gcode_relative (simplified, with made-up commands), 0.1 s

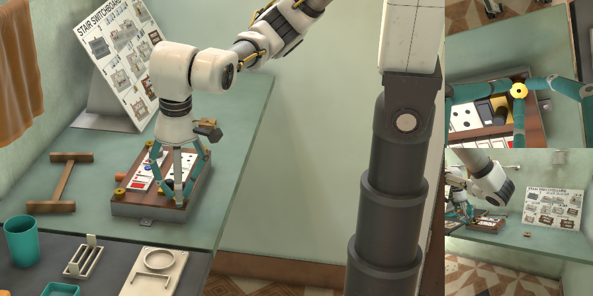R 410 16 55, 4 -8 -100, 69 72 -3, 18, tips 0 -16 199, 14 7 199, -13 8 199. Base. Camera 88 1057 779, 19 -85 -49, -98 -21 -1

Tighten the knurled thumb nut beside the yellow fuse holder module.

G91 G1 X0.1 Y0.1 Z1.4 A0.7 B0.9 C7.5 S19.8
M100 (thumb) 0.0 -0.9 -0.1
M100 (index) 1.0 0.4 -0.3
M100 (middle) -0.8 1.3 0.2
